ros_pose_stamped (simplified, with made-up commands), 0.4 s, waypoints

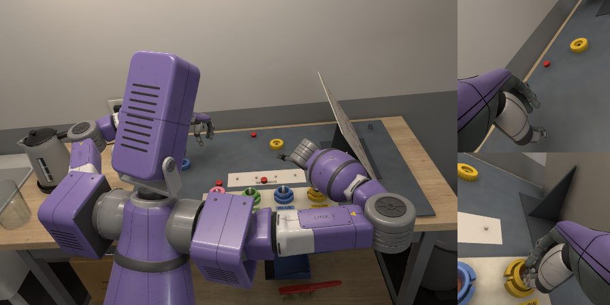R 472 -328 74, 0 0 -100, 94 -35 0, 11, tips 15 31 124, 24 57 126, 6 58 125, -10 41 61. L 600 103 123, 0 0 -100, -95 30 0, 32, tips 15 -23 124, 24 -70 125, 7 -70 125, -10 -40 66. Base. Camera -382 -394 855, 74 31 -59, 30 -95 -12
right_pose: {position: {x: 0.4720, y: -0.3275, z: 0.0742}, orientation: {x: 0.820, y: 0.572, z: 0.000, w: 0.002}}
right_gripper: {position: 0.0113}
right_thumb: {thumb_x: 0.0152, thumb_y: 0.0314, thumb_z: 0.1244}
right_index: {index_x: 0.0237, index_y: 0.0572, index_z: 0.1257}
right_middle: {middle_x: 0.0064, middle_y: 0.0581, middle_z: 0.1252}
right_ring: {ring_x: -0.0100, ring_y: 0.0414, ring_z: 0.0610}
left_pose: {position: {x: 0.6002, y: 0.1035, z: 0.1226}, orientation: {x: -0.593, y: 0.805, z: 0.001, w: 0.002}}
left_gripper: {position: 0.0321}
left_thumb: {thumb_x: 0.0152, thumb_y: -0.0229, thumb_z: 0.1244}
left_index: {index_x: 0.0236, index_y: -0.0701, index_z: 0.1252}
left_middle: {middle_x: 0.0066, middle_y: -0.0700, middle_z: 0.1252}
left_ring: {ring_x: -0.0097, ring_y: -0.0403, ring_z: 0.0659}
base: {forward: 0.0000, left: 0.0000, turn_left: 0.000}

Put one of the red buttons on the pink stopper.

right_pose: {position: {x: 0.4720, y: -0.3275, z: 0.0762}, orientation: {x: 0.820, y: 0.572, z: 0.000, w: 0.000}}
right_gripper: {position: 0.0227}
right_thumb: {thumb_x: 0.0152, thumb_y: 0.0274, thumb_z: 0.1244}
right_index: {index_x: 0.0237, index_y: 0.0651, index_z: 0.1257}
right_middle: {middle_x: 0.0064, middle_y: 0.0651, middle_z: 0.1252}
right_ring: {ring_x: -0.0100, ring_y: 0.0404, ring_z: 0.0651}
left_pose: {position: {x: 0.6003, y: 0.1033, z: 0.1224}, orientation: {x: -0.590, y: 0.808, z: 0.001, w: 0.003}}
left_gripper: {position: 0.0331}
left_thumb: {thumb_x: 0.0148, thumb_y: -0.0222, thumb_z: 0.1247}
left_index: {index_x: 0.0236, index_y: -0.0698, index_z: 0.1252}
left_middle: {middle_x: 0.0066, middle_y: -0.0698, middle_z: 0.1252}
left_ring: {ring_x: -0.0097, ring_y: -0.0402, ring_z: 0.0656}
base: {forward: -0.0001, left: 0.0000, turn_left: 0.000}
